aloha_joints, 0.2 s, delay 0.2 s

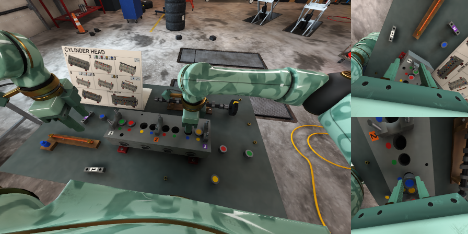R joints 92 15 -91 107 120 -109 38, 383 -3 142, -1 0 -100, 100 0 -1, 32. L joints 121 87 -105 139 138 -117 21, 303 345 216, 0 -1 -100, 94 34 0, 51. Torso joints 351. Base. Camera 134 11 529, 59 9 -80, 15 -99 0
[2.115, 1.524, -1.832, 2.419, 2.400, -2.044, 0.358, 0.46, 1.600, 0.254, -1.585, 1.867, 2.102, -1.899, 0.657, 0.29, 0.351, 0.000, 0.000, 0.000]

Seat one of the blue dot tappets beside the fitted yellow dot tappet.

[2.115, 1.525, -1.832, 2.418, 2.400, -2.044, 0.357, 0.46, 1.560, 0.271, -1.596, 1.890, 2.041, -1.876, 0.653, 0.00, 0.351, 0.000, 0.000, 0.000]
